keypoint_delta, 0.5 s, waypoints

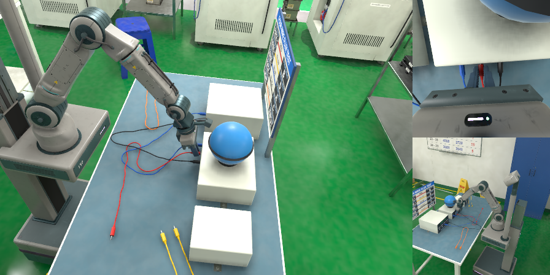R 24 850 771, 32 95 -2, -7 0 -100, 11. Base. Camera 904, 5 71 71, 100 -7 0

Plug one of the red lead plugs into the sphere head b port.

R506501499502498489503498511 B500500500
